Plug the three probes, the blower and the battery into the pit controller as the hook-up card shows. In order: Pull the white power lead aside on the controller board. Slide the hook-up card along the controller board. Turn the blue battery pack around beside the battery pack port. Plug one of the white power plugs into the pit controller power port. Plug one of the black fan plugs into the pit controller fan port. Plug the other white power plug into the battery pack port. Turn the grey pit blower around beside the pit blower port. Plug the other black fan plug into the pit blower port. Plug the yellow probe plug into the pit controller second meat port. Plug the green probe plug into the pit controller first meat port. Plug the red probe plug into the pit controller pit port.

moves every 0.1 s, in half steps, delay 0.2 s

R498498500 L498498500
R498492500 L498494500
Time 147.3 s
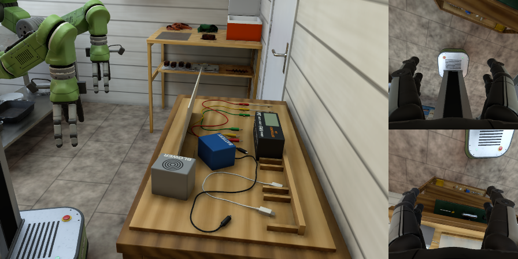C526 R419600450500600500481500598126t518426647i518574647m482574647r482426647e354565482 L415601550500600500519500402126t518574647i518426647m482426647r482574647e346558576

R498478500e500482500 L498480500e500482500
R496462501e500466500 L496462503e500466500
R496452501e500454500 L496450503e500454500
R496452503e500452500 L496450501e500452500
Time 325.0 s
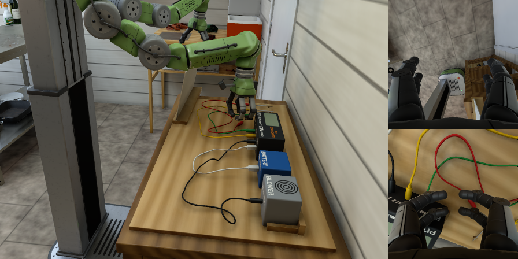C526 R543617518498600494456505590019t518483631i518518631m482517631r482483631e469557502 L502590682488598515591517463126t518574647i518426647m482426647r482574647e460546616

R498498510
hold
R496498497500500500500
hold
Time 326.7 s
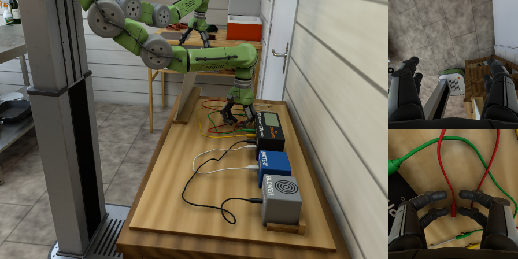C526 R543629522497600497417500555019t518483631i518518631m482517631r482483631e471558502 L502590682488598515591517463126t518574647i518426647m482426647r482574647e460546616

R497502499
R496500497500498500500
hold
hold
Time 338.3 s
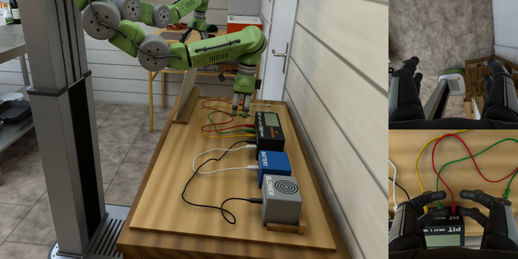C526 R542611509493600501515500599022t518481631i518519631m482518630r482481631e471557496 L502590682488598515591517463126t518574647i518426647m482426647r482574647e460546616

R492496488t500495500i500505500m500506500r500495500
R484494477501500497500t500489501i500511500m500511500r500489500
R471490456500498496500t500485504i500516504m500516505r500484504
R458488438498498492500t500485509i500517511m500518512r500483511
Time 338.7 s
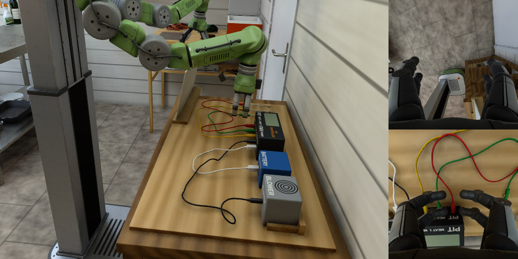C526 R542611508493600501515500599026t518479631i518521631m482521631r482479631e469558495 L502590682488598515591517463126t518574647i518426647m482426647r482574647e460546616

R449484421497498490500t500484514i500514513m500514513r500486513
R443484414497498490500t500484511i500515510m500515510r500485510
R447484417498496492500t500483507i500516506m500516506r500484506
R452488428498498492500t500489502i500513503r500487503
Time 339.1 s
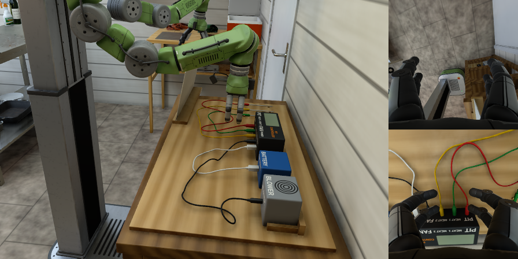C526 R533608495499600500514500599066t518459643i518541643m482541643r482459643e457563490 L502590682488598515591517463126t518574647i518426647m482426647r482574647e460546616

R467490447499498494500i500508501r500492501
R478494466t500498499m500503500
R489496483
R495500494
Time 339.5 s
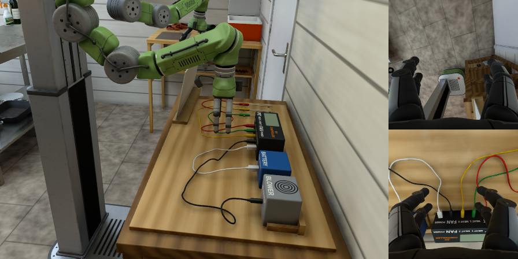C526 R525606482505600500512499599094t518445647i518555647m482555647r482445647e448565487 L502590682488598515591517463126t518574647i518426647m482426647r482574647e460546616

hold
hold
hold
hold
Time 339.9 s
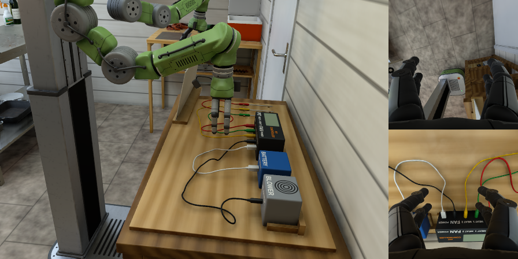C526 R524606481504600500512500599095t518445646i518556647m482556647r482445647e448565487 L502590682488598515591517463126t518574647i518426647m482426647r482574647e460546616

hold
hold
hold
hold
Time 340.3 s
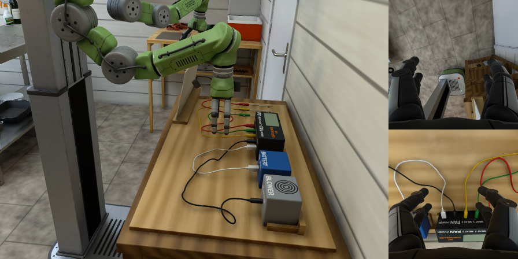C526 R524606481504600500512500599095t518445646i518556647m482556647r482445647e448565487 L502590682488598515591517463126t518574647i518426647m482426647r482574647e460546616

hold
hold
hold
hold
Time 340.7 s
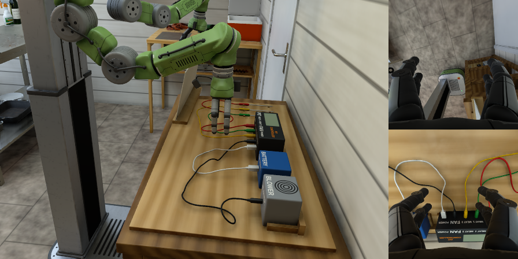C526 R524606481504600500512500599095t518445646i518556647m482556647r482445647e448565487 L502590682488598515591517463126t518574647i518426647m482426647r482574647e460546616

done
